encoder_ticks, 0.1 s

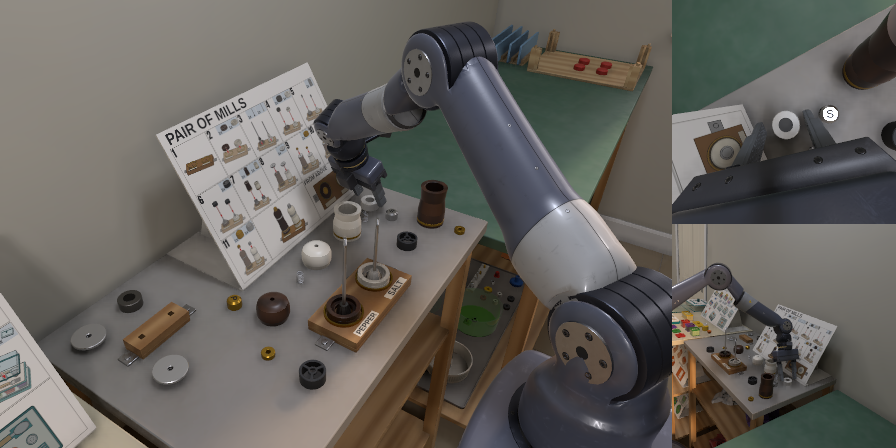R joints 27 64 55 -31 57 -90, 572 -369 31, -8 -44 -89, -98 18 0, 55. Torso joints 532. Base. Camera 95 489 648, 45 -68 -58, -83 -55 1
2356,2782,2671,1693,2694,1021,55,532,0,0,2048

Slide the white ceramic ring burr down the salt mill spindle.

2356,2789,2674,1689,2685,1027,55,532,0,0,2048
